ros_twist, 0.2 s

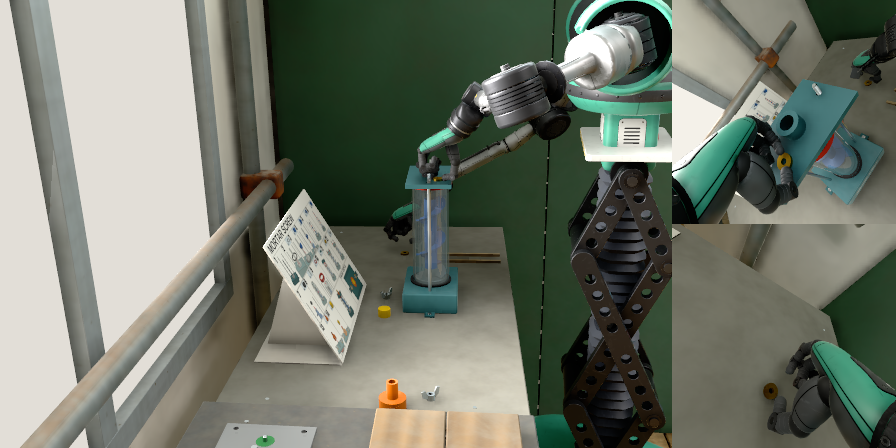R 524 -260 31, 0 0 -100, 97 -25 0, 20, tips 17 23 106, 17 72 107, 6 43 74, -10 40 66, -21 39 60. L 383 85 314, 2 5 -100, -95 30 0, 9, tips 18 -30 106, 18 -63 107, 7 -44 71, -10 -41 63, -21 -39 57. Base. Camera 166 1783 795, 25 -91 -32, -97 -25 -5

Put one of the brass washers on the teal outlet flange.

right_twist: {linear: {x: 0.000, y: 0.000, z: 0.000}, angular: {x: 0.00, y: 0.00, z: 0.00}}
right_gripper: {position: 0.020}
right_thumb: {thumb_x: 0.000, thumb_y: 0.000, thumb_z: 0.000}
right_index: {index_x: 0.000, index_y: 0.000, index_z: 0.000}
right_middle: {middle_x: 0.000, middle_y: 0.000, middle_z: 0.000}
right_ring: {ring_x: 0.000, ring_y: 0.000, ring_z: 0.000}
right_little: {little_x: 0.000, little_y: 0.000, little_z: 0.000}
left_twist: {linear: {x: 0.000, y: 0.000, z: 0.000}, angular: {x: 0.00, y: 0.00, z: 0.00}}
left_gripper: {position: 0.000}
left_thumb: {thumb_x: -0.001, thumb_y: -0.006, thumb_z: -0.004}
left_index: {index_x: 0.000, index_y: 0.004, index_z: -0.006}
left_middle: {middle_x: 0.000, middle_y: 0.000, middle_z: -0.006}
left_ring: {ring_x: 0.000, ring_y: 0.000, ring_z: -0.006}
left_little: {little_x: 0.004, little_y: -0.005, little_z: -0.006}
cmd_vel: {linear: {x: 0.000, y: 0.000}, angular: {z: 0.00}}
